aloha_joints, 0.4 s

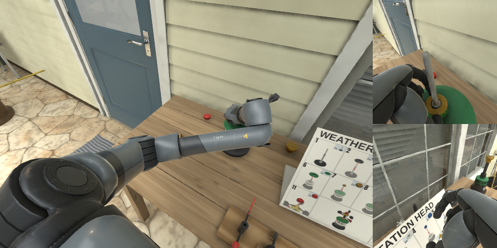R joints 23 68 -13 126 39 -89 115, 595 -324 1082, 46 34 -82, 48 -87 -9, 25, tips 17 18 108, 26 74 109, 6 44 75, -13 40 67. L joints 39 30 -44 93 6 -98 129, 670 171 913, 44 -17 -88, -26 -96 5, 16, tips 17 -23 107, 26 -67 108, 6 -44 73, -13 -41 65. Torso joints 644. Base. Head 36 44. Camera 117 47 1403, 58 42 -69, 58 -81 0
[0.689, 0.516, -0.762, 1.620, 0.103, -1.717, 2.248, 0.17, 0.017, -0.023, 0.107, 0.026, -0.067, 0.108, 0.006, -0.044, 0.073, -0.013, -0.041, 0.065, 0.394, 1.185, -0.225, 2.195, 0.673, -1.560, 1.999, 0.26, 0.017, 0.018, 0.108, 0.026, 0.074, 0.109, 0.006, 0.044, 0.075, -0.013, 0.040, 0.067, 0.644, 0.000, 0.000, 0.000, 0.622, 0.768]

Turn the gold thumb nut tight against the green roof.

[0.591, 0.770, -0.704, 1.781, 0.388, -1.234, 1.720, 0.01, 0.018, -0.029, 0.106, 0.025, -0.060, 0.107, 0.006, -0.044, 0.068, -0.013, -0.040, 0.061, 0.395, 1.185, -0.227, 2.194, 0.672, -1.560, 1.999, 0.26, 0.017, 0.018, 0.108, 0.027, 0.074, 0.109, 0.006, 0.044, 0.075, -0.013, 0.041, 0.066, 0.644, 0.000, 0.000, -0.001, 0.621, 0.768]
